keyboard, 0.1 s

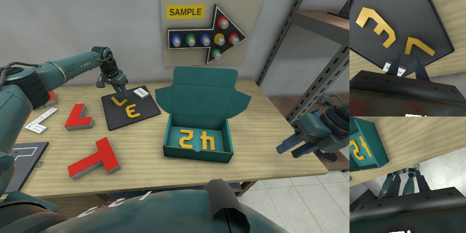R 327 368 218, -26 97 3, 96 26 -13, 40. L -265 447 594, 8 99 15, -88 0 47, 36. Base. Head 15 46. Camera 509, 0 72 69, 100 0 0

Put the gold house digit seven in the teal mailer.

L> f12
